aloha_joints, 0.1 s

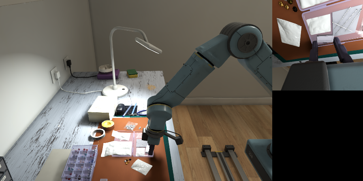R joints 1 39 6 101 -19 37 2, 612 30 24, 15 -1 -99, -1 -100 0, 39. Torso joints 385. Camera 628 643 593, 5 -89 -45, -100 -4 -3
[0.017, 0.686, 0.109, 1.757, -0.325, 0.649, 0.036, 0.54, 0.385]

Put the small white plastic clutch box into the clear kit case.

[0.016, 0.688, 0.109, 1.758, -0.325, 0.645, 0.037, 0.47, 0.385]
